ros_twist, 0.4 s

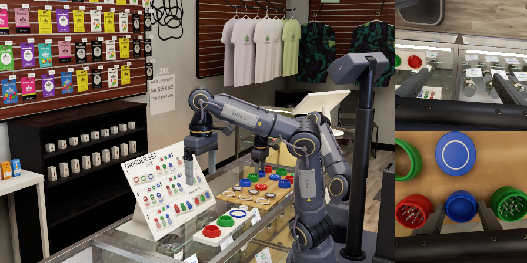R 553 -447 29, 0 0 -100, 0 100 0, 55. L 309 471 324, 0 0 -100, 0 100 0, 110. Base. Camera -368 1510 748, 54 -81 -23, -83 -55 0

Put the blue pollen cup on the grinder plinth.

right_twist: {linear: {x: 0.001, y: 0.002, z: 0.022}, angular: {x: 0.00, y: 0.01, z: 0.00}}
right_gripper: {position: 0.045}
left_twist: {linear: {x: 0.000, y: 0.000, z: 0.000}, angular: {x: 0.00, y: 0.00, z: 0.00}}
left_gripper: {position: 0.110}
cmd_vel: {linear: {x: 0.000, y: 0.000}, angular: {z: 0.000}}
